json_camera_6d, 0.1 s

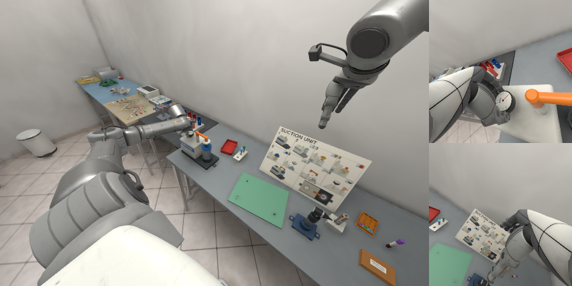R 326 -84 424, 0 76 65, 65 -49 58, 104, tips 9 -10 133, 25 112 135, 7 113 135, -11 113 131. L -170 -70 967, -1 76 65, -9 64 -76, 41, tips 13 -18 134, 24 -77 136, 6 -74 135, -11 -47 60. Base. Camera 742, 0 -76 -65
{"right": {"position": [0.326, -0.084, 0.424], "rotation": [-0.761, -0.420, 0.494, 0.649, -0.493, 0.579], "gripper": 0.104, "thumb": [0.009, -0.010, 0.133], "index": [0.025, 0.112, 0.135], "middle": [0.007, 0.113, 0.135], "ring": [-0.011, 0.113, 0.131]}, "left": {"position": [-0.170, -0.070, 0.967], "rotation": [0.995, 0.067, -0.067, -0.094, 0.644, -0.759], "gripper": 0.041, "thumb": [0.013, -0.018, 0.134], "index": [0.024, -0.077, 0.136], "middle": [0.006, -0.074, 0.135], "ring": [-0.011, -0.047, 0.060]}, "base": [0.000, 0.000, 0.000]}

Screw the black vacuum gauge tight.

{"right": {"position": [0.327, -0.084, 0.424], "rotation": [-0.761, -0.420, 0.494, 0.649, -0.493, 0.579], "gripper": 0.104, "thumb": [0.009, -0.010, 0.133], "index": [0.025, 0.112, 0.135], "middle": [0.007, 0.113, 0.135], "ring": [-0.011, 0.113, 0.131]}, "left": {"position": [-0.167, -0.069, 0.966], "rotation": [0.994, 0.073, -0.081, -0.109, 0.642, -0.759], "gripper": 0.026, "thumb": [0.012, -0.041, 0.129], "index": [0.024, -0.063, 0.132], "middle": [0.006, -0.063, 0.131], "ring": [-0.011, -0.047, 0.060]}, "base": [0.000, 0.000, 0.000]}
